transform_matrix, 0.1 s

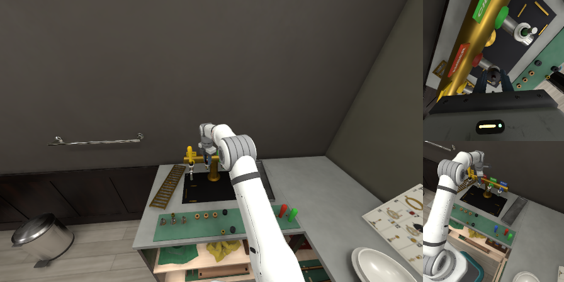R 690 278 227, 0 0 -100, -64 -77 0, 29. Base. Camera 13 162 806, 84 11 -53, 13 -99 0
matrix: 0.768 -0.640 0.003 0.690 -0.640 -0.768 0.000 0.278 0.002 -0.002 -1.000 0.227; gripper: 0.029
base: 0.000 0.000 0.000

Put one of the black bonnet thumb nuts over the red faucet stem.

matrix: 0.768 -0.640 0.003 0.690 -0.640 -0.768 0.000 0.278 0.003 -0.002 -1.000 0.226; gripper: 0.044
